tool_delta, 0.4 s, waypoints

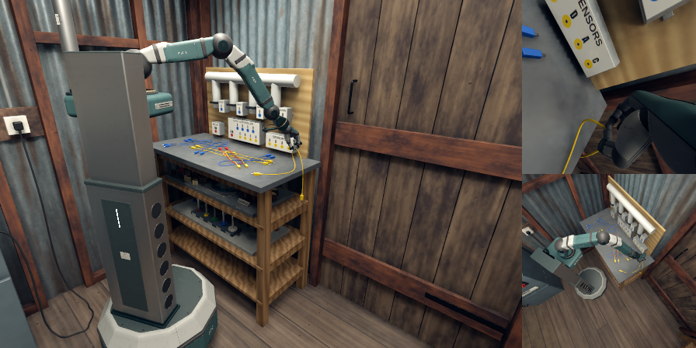R 184 390 1369, 31 91 -28, 68 -1 73, 0, tips 18 35 106, 19 50 107, 6 43 69. Base. Camera 1325, 0 35 93, 100 -1 0

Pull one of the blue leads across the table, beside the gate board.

R528543554498500498501t500501500i500498498m500500500 B500500500
